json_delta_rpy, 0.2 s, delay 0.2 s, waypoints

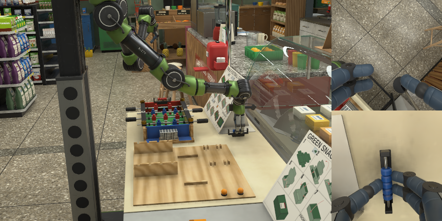R 666 -69 842, 0 0 -100, 1 -100 0, 10, tips 0 -13 144, 12 14 146, -12 13 147. L 266 706 1168, -22 26 -94, 76 65 0, 36, tips 0 27 129, 12 -26 130, -12 -26 131. Base. Camera 190 -1918 1559, 6 95 -31, 100 -8 -4

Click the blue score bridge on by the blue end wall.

{"right": {"position": {"x": -72.6, "y": -21.7, "z": 53.2}, "rotation": {"roll": 0.4, "pitch": 0.2, "yaw": 0.0}, "grip": 0.00, "thumb": {"thumb_x": 0.0, "thumb_y": 24.0, "thumb_z": -13.0}, "index": {"index_x": 0.0, "index_y": -20.0, "index_z": -8.9}, "middle": {"middle_x": 0.0, "middle_y": -22.9, "middle_z": -10.9}}, "left": {"position": {"x": 0.2, "y": 0.0, "z": -0.1}, "grip": 0.28, "thumb": {"thumb_x": 0.0, "thumb_y": 0.0, "thumb_z": -0.1}, "index": {"index_x": 0.0, "index_y": -0.1, "index_z": -0.1}, "middle": {"middle_x": 0.0, "middle_y": 0.0, "middle_z": -0.7}}, "base": {"forward": 0.4, "left": 0.3, "turn_left": 0.0}}
